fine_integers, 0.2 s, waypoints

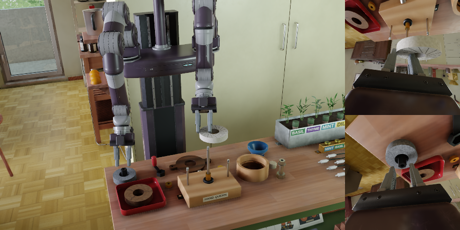R 363 -283 73, 39 -12 -91, 30 96 0, 38. L 483 26 231, 63 -24 -74, 41 91 5, 33. Base. Camera 1555 -349 807, -89 21 -41, 25 97 -5
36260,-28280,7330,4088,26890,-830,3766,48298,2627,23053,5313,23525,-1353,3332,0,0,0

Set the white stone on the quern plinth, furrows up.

36327,-28272,7381,4086,26887,-838,3766,53352,-1727,24069,5150,23493,-1196,75,27,51,-6
